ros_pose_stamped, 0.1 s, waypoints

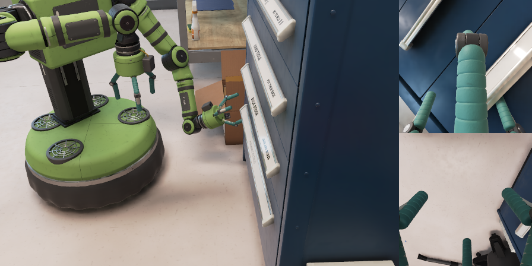R 474 -56 442, 0 0 -100, 0 100 0, 102. L 507 361 247, 76 37 53, 62 -66 -43, 102. Camera 1231 -544 929, -59 57 -57, 71 70 -4
right_pose: {position: {x: 0.4737, y: -0.0563, z: 0.4418}, orientation: {x: 0.000, y: 1.000, z: 0.000, w: 0.000}}
right_gripper: {position: 0.1019}
left_pose: {position: {x: 0.5074, y: 0.3608, z: 0.2474}, orientation: {x: -0.484, y: 0.019, z: -0.773, w: 0.410}}
left_gripper: {position: 0.1020}

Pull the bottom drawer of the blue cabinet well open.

right_pose: {position: {x: 0.4737, y: -0.0565, z: 0.4418}, orientation: {x: 0.000, y: 1.000, z: 0.000, w: 0.000}}
left_pose: {position: {x: 0.5085, y: 0.3615, z: 0.2532}, orientation: {x: -0.485, y: 0.018, z: -0.773, w: 0.410}}
